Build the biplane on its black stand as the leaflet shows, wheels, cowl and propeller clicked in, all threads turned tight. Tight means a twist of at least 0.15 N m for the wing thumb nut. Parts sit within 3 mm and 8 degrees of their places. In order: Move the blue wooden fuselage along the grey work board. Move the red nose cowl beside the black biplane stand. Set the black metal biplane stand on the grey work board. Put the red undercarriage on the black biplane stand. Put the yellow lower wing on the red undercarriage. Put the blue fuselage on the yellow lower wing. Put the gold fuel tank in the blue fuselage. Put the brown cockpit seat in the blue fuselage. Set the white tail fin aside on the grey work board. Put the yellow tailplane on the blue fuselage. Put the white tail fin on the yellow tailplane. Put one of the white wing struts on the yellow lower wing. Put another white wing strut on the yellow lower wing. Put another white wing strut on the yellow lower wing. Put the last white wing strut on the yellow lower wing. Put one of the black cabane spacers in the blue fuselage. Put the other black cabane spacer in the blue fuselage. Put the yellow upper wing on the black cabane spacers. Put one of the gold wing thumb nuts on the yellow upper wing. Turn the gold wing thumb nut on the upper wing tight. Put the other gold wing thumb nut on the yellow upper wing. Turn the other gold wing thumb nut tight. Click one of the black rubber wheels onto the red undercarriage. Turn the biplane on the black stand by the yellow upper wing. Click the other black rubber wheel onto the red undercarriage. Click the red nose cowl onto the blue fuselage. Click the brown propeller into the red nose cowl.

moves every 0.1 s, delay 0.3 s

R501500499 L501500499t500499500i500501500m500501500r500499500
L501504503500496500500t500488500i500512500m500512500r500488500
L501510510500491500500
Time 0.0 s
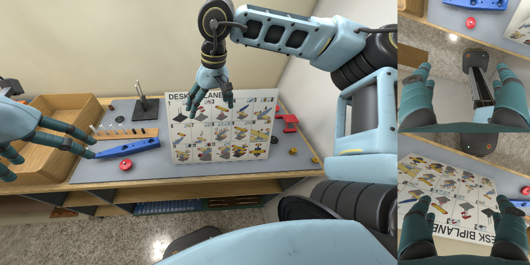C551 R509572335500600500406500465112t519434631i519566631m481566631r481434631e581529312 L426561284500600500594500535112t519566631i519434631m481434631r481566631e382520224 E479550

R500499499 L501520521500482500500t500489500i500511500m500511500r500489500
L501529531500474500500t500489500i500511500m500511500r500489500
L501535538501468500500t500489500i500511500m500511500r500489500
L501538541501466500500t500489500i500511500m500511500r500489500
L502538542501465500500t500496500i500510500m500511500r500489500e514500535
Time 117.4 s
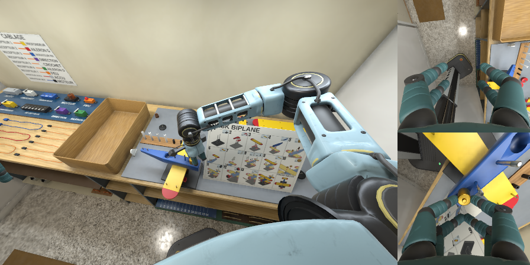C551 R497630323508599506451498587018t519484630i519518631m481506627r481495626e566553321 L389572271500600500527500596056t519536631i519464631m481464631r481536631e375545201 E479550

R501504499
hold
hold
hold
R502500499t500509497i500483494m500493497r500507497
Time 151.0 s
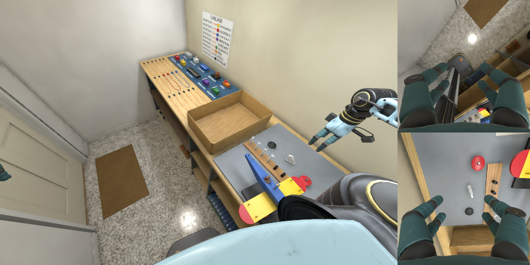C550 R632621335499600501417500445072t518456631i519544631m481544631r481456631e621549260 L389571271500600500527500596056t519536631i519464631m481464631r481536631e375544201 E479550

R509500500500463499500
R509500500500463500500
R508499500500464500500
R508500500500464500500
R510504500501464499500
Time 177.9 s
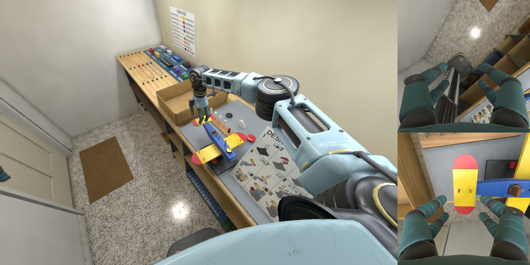C551 R501624380499600500550500413059t519462631i519537631m481538631r481462631e551554322 L389571270500600500527500596056t519536631i519464631m481464631r481536631e375544200 E479550

hold
hold
B506503495
B516509487
R500501501 B527514478
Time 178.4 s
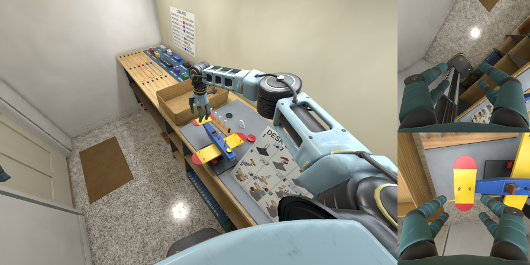C551 R501623380499600499550500413059t519462631i519537631m481538631r481462631e551554322 L389571270500600500527500596056t519536631i519464631m481464631r481536631e376544200 E479550

B536519470
B543522464
B548524461
B549525460
B547524461
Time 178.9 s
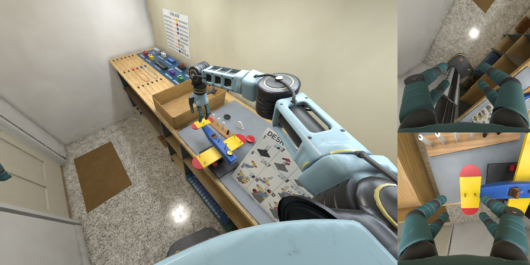C550 R501623381499600500550500413059t519462631i519537631m481538631r481462631e549554324 L389570271500600500527500596056t519536631i519464631m481464631r481536631e374544202 E479550

B542521465
B535518471
B526513478
B515508487
hold
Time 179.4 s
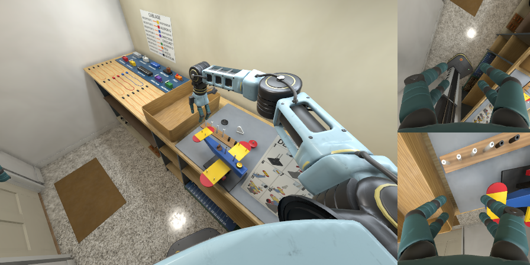C551 R502623380499600499550500413059t519462631i519537631m481538631r481462631e552554322 L390571270500600500528500596056t519536631i519464631m481464631r481536631e375544202 E479550

hold
hold
hold
hold
hold
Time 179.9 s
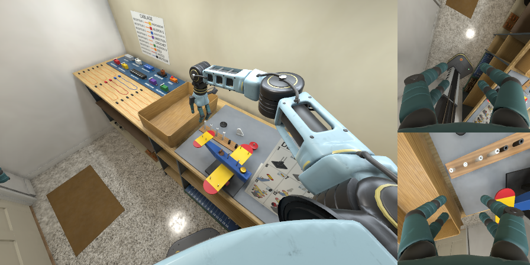C551 R502622380499600499550500413059t519462631i519537631m481538631r481462631e551554322 L390570270500600500528500596056t519536631i519464631m481464631r481536631e376544200 E479550

hold
hold
hold
hold
hold
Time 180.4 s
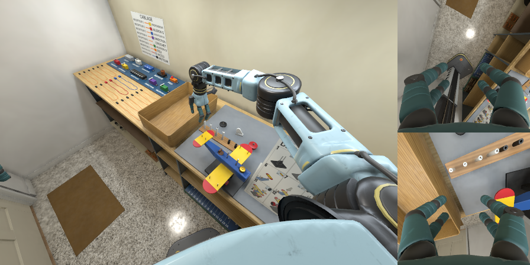C551 R502623380499600499550500413059t519462631i519537631m481538631r481462631e551554322 L389571270500600500527500596056t519536631i519464631m481464631r481536631e376544200 E479550

hold
R512503501500505500500t500510500i500490500m500490500r500509500
R525507502500511501500t500512500i500488500m500488500r500512500
R543513504501519502500t500512500i500488500m500488500r500512500
R555518505501525502500t500510500i500489500m500488500r500512500
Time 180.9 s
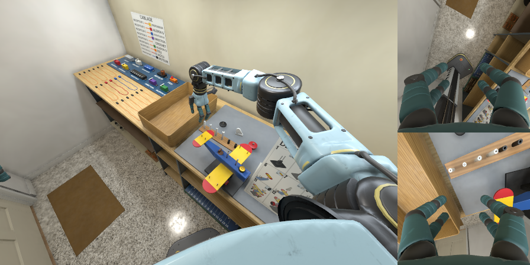C551 R502623380499600499550500413059t519462631i519537631m481538631r481462631e551554322 L389571270500600500527500596056t519536631i519464631m481464631r481536631e376544200 E479550

R563521507501529502500t500509498i500486497m500486497r500514496
R565522508500530503500t500504500i500496500m500496500r500505500
R564521508500530503500t500508498i500487496m500487496r500514496
R564521507500530503500t500518493i500474488m500474488r500526488
R564521507500530502500t500498501i500503501m500502501r500497501
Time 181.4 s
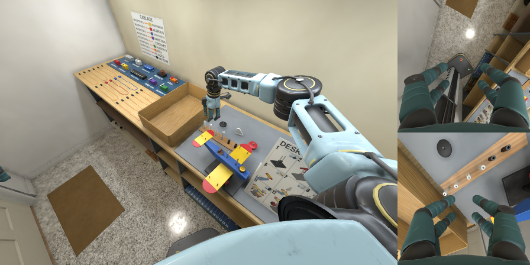C551 R522630383497600501518502402023t519480630i519519630m481519630r481481630e568556321 L389571270500600500527500596056t519536631i519464631m481464631r481536631e375544200 E479550

R563522507499529502500m500511504
R555523506499525502500m500513505
R544525504500520502500
R527524502500513501500
R513520500
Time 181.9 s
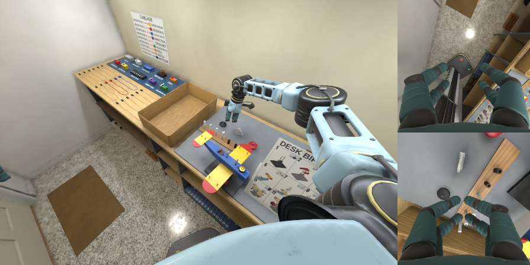C551 R549640387493600502473500404017t519482631i519515630m481516630r481484630e579561317 L389571270500600500527500596056t519536631i519464631m481464631r481536631e375544201 E479550

R503512499
R500505499
hold
hold
hold
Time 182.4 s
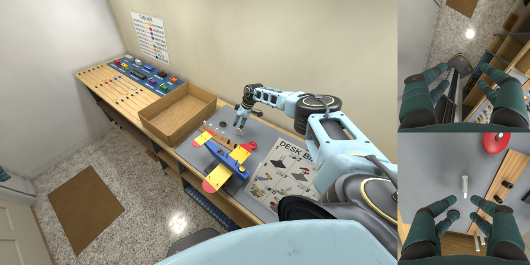C551 R559649388492600503459499409024t519480631i519520631m481519631r481480631e578565316 L389571271500600500527500596056t519536631i519464631m481464631r481536631e375544200 E479550

hold
hold
R499499499
hold
R499499499
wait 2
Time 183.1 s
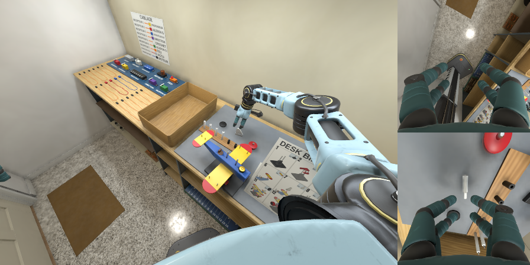C551 R558649388492600503459500409024t519480631i519520631m481520631r481480631e578565316 L389571271500600500527500596056t519536631i519464631m481464631r481536631e375544200 E479550

hold
R505491494501501500500
R508486491
R508493491
R505505495
R502510497
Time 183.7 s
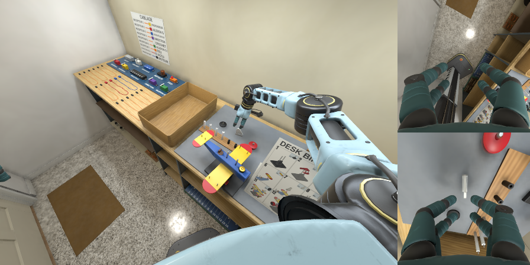C551 R559647386492600504459500409024t519480631i519520631m481520631r481480631e582563315 L389571270500600500527500596056t519536631i519464631m481464631r481536631e375544200 E479550

hold
hold
hold
hold
hold
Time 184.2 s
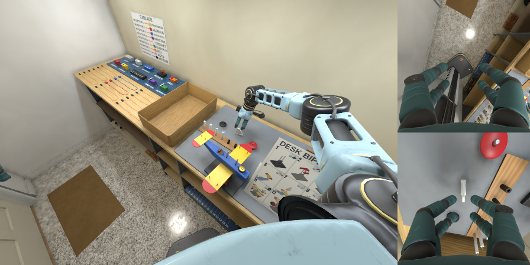C551 R560649386492600504458500409024t519480631i519520631m481520631r481480631e582564314 L389571271500600500527500596056t519536631i519464631m481464631r481536631e375544200 E479550

R501499499
R501503500
R500510500
R500518499500501500500
R500524499
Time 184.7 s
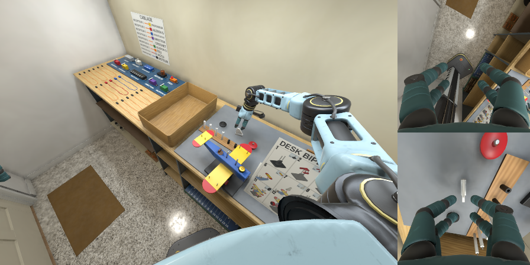C551 R560649386492600504458500409024t519480631i519520631m481520631r481480631e582564315 L389571271500600500527500596056t519536631i519464631m481464631r481536631e375544201 E479550

R501523499
R501519499
R501513498500500500500
hold
hold
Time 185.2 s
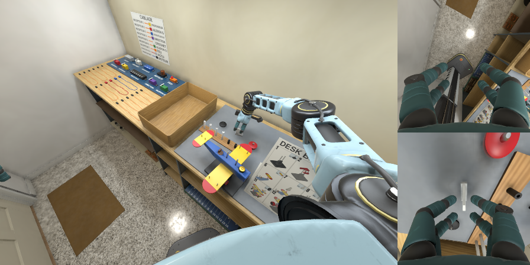C551 R561657386492600504458500409024t519480631i519520631m481520631r481480631e578569315 L389571271500600500527500596056t519536631i519464631m481464631r481536631e375544201 E479550

R500499499
R500499499
hold
Rt500505500i500496500m500495500r500505500
R499499499
Rt500505500i500496500m500495500r500505500
Rt500505500i500496500m500495500r500505500
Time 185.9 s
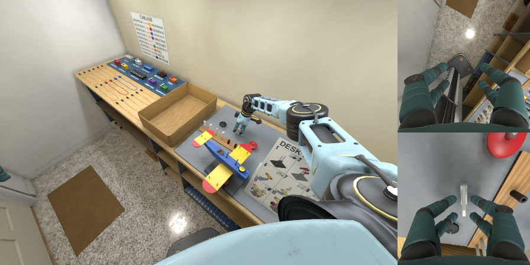C551 R561660386492600504458500409024t519480631i519520631m481519631r481480631e576571316 L389571271500600500527500596056t519536631i519464631m481464631r481536631e375544201 E479550

Rt500505500i500496500m500495500r500505500
Rt500505500i500496500m500495500r500505500
Rt500505500i500496500m500495500r500505500
Rt500505500i500496500m500495500r500505500
Rt500505500i500496500m500495500r500505500
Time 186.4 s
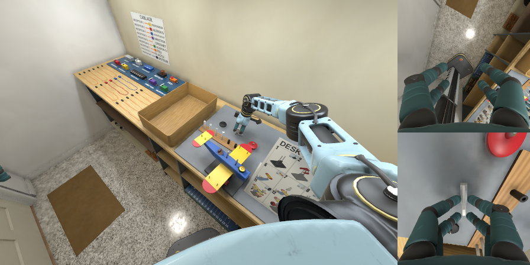C551 R560660386492600504458500409008t519489631i519513631m481511631r481489631e575571316 L389571271500600500527500596056t519536631i519464631m481464631r481536631e375544201 E479550

Rt500501499i500499499m500499499r500501499
Rt500508496i500487494m500488494r500511494
Rt500515491i500476486m500478486r500522486
Rt500520488i500470481m500472481r500528481
Rt500519489i500471482r500527482
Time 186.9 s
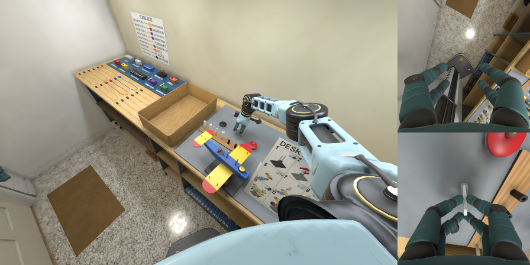C551 R560660386492600504458500409002t519493631i519511631m481506630r481493630e575571316 L389571271500600500527500596056t519536631i519464631m481464631r481536631e375544201 E479550

hold
Rr500526483
R500492498
R500479498500499500500
R496465495500492500500
R488454490501481499500
R482451485501472498500e521469497
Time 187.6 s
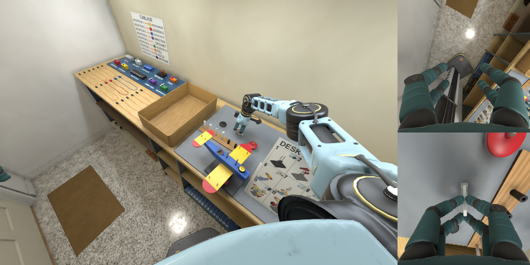C551 R560659386492600504458500409000t519494630i519510630m481505630r481495629e576571316 L389571270500600500527500596056t519536631i519464631m481464631r481536631e375544200 E479550

R479452483501467498500
R478456482500465497500
R477457482500464498500
R477458482500464498500
R477458482500464498500
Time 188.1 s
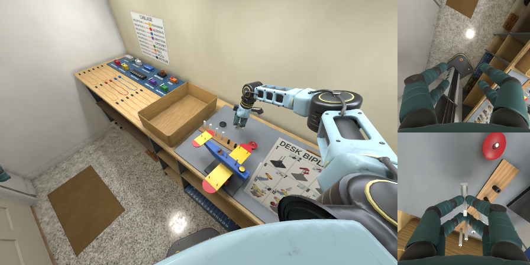C551 R555641382493600503485502401000t519494630i519510630m481505630r481495629e586559314 L389571270500600500527500596056t519536631i519464631m481464631r481536631e375544201 E479550

R477458483500464498500
R477458483499464498500
R477459483499464498500
R477460483499465498500
R477466482499465499500
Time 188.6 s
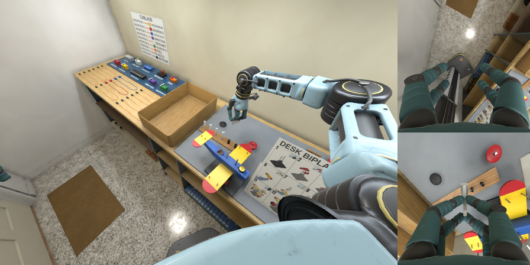C551 R545623375496600501538503408000t519494630i519510630m481505630r481495629e590552312 L389571271500600500527500596056t519536631i519464631m481464631r481536631e375544201 E479550

R478475482499465499500
R478486482499465499500
R478496483498465499500
R478502483498465499500e487497507
R477505483498465499500
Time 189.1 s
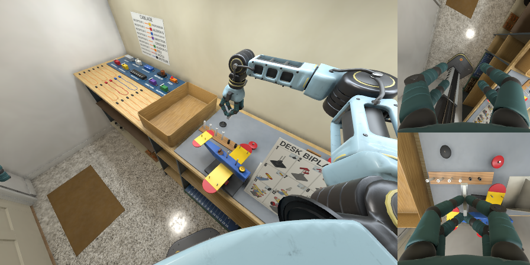C551 R535607368499600499580501440000t519494630i519510630m481505630r481495629e589547313 L389571271500600500527500596056t519536631i519464631m481464631r481536631e375544201 E479550

R478506483498465500500
R478506483498465500500
R478506483498465500500
R478506483498465500500
R478506482498465500500
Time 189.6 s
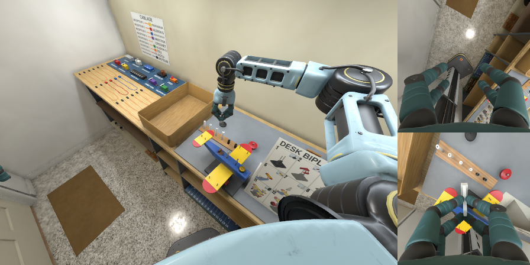C551 R524608360502600496600498496000t519494630i519510630m481505630r481495629e583546315 L389571271500600500527500596056t519536631i519464631m481464631r481536631e375544201 E479550

R478506482497465500500
R479509484497467501500
R482513486497471501500
R487517489498479501500
R493520493499488500500
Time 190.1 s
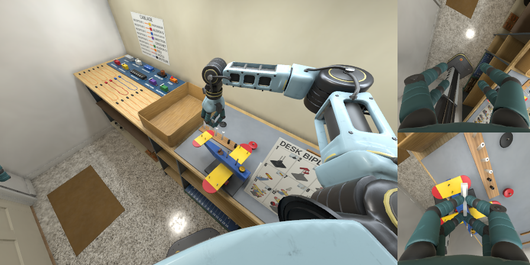C551 R513610353505600495588498548000t519494630i519510630m481505630r481495629e577547318 L389571271500600500527500596056t519536631i519464631m481464631r481536631e375544201 E479550

R499518497
hold
hold
hold
hold
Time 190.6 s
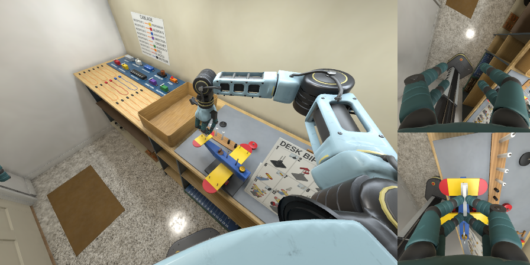C551 R509618349506600494573500568000t519494630i519510630m481505630r481495629e574550319 L389571271500600500527500596056t519536631i519464631m481464631r481536631e375544201 E479550

hold
hold
hold
R502500499t500517491i500471482
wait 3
R499502499501499499500e495496501
R497505498501499498500e493499502
R497504498501499498500e493500502
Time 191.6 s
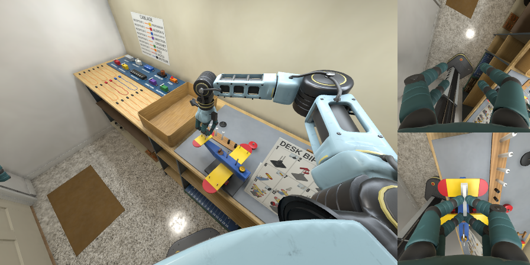C551 R509619349506600494573500568000t519494630i519510630m481505630r481495629e574551319 L389571271500600500527500596056t519536631i519464631m481464631r481536631e375544201 E479550

R499502498e496501501
Re499499500
hold
hold
hold
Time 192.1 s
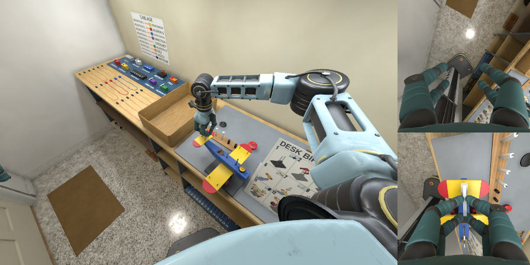C551 R508620349508600495573498569000t519494630i519510630m481505630r481495629e572550320 L389571271500600500527500596056t519536631i519464631m481464631r481536631e376544201 E479550

R501500499
R501501499501500499500
R501503499
R501504499
R501505499
R501505499
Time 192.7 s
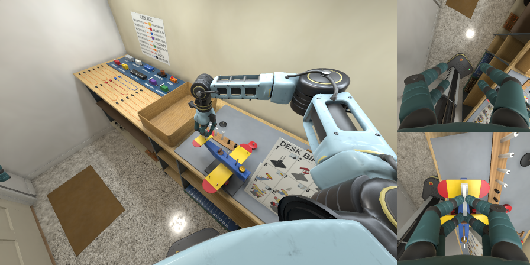C551 R508621349509599495573497569000t519494630i519510630m481505630r481495629e572550320 L389571271500600500527500596056t519536631i519464631m481464631r481536631e375544201 E479550

R501506499
R501506499
R501505499
R501505499
hold
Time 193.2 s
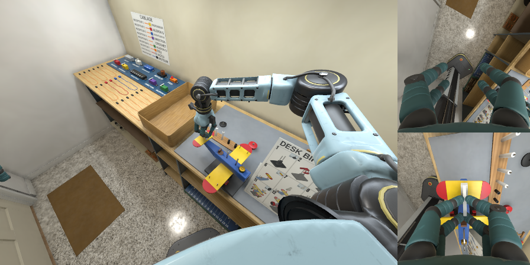C551 R508623349509599495573496569000t519494630i519510630m481505630r481495629e571551320 L389571271500600500527500596056t519536631i519464631m481464631r481536631e375544201 E479550

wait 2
Rt500513493i500477487m500480488r500520488
Rt500505498i500492497m500493497r500507497
Rt500499500i500501500m500501500r500499500
Rt500497500i500503500m500503500r500497500
Rt500495500i500505500m500505500r500495500
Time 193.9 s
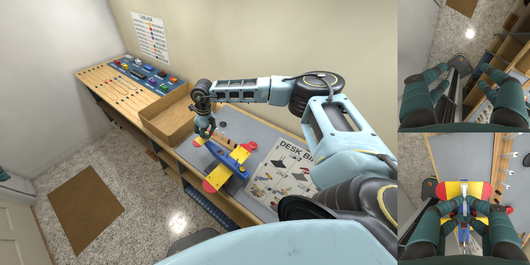C551 R508624349509599495573496569000t519494630i519510630m481505630r481495629e571552320 L389571271500600500527500596056t519536631i519464631m481464631r481536631e375544201 E479550

Rt500490500i500509500m500509500r500491500
Rm500509501r500492501
Ri500502501r500493501
Rm500504501
hold
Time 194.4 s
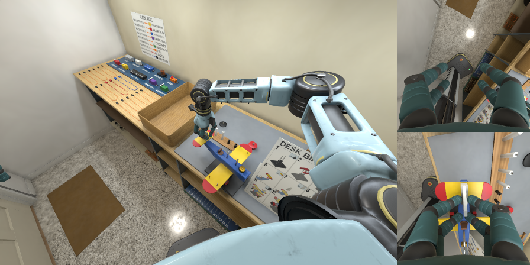C551 R508624349509599495573496569016t519485631i519517631m481512630r481487630e571552320 L389571271500600500527500596056t519536631i519464631m481464631r481536631e375544201 E479550

hold
R504498498499500502500
R507498496498500504500
R507498496
hold
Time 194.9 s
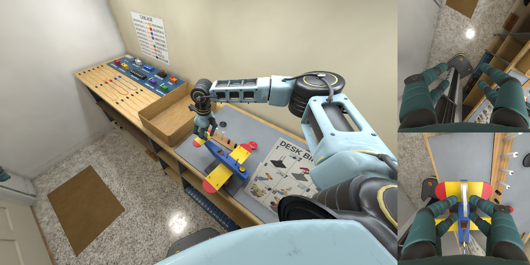C551 R509624349509600495573497569020t519482631i519518631m481517631r481483631e572552320 L389571271500600500527500596056t519536631i519464631m481464631r481536631e375544201 E479550

hold
hold
hold
Rt500504501i500494500m500495500r500504501
hold
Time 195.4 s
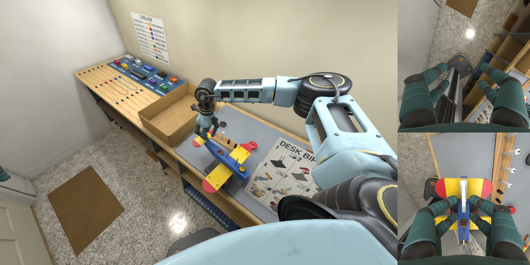C551 R510624348506600494573500569020t519482631i519518631m481517631r481483631e574552319 L389571271500600500527500596056t519536631i519464631m481464631r481536631e375544201 E479550

Rt500504500i500494500m500494500r500505500
Rt500506500i500494500m500494500r500506500
Rt500506500i500494500m500495500r500506500
Rt500505500i500494500m500494500r500506500
Rt500501500i500499500m500494500r500506500
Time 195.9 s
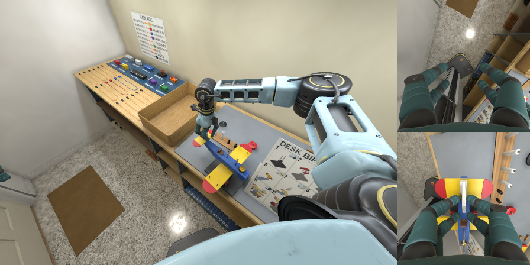C551 R510624348506600494573500569010t519486631i519512632m481512631r481487631e574552319 L389571271500600500527500596056t519536631i519464631m481464631r481536631e375544201 E479550

Rt500505498i500492496m500494497r500507497
Rt500513493i500480489m500484490r500517490
Rt500520489i500470481m500474482r500526482
Rt500521488i500469479m500473481r500527481
Rt500520489
